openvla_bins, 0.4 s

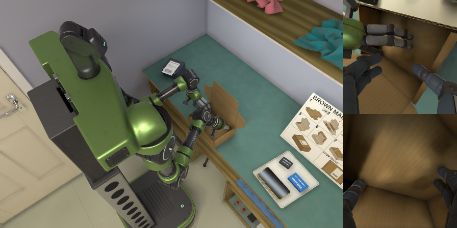R 262 75 1554, 19 21 96, -95 -21 23, 118, tips 0 -68 145, 12 69 145, -12 65 147. L 185 -19 1537, 53 78 34, -46 -7 88, 50, tips 0 29 144, 12 -38 146, -12 -38 147. Base. Camera 2121, -11 -56 -82

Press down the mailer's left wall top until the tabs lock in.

128 128 128 128 128 128 230 128 128 128 128 128 128 128 128 128 128 128 128 128 128 128 176 128 135 126 128 128 128 128 128 128 128 128 128
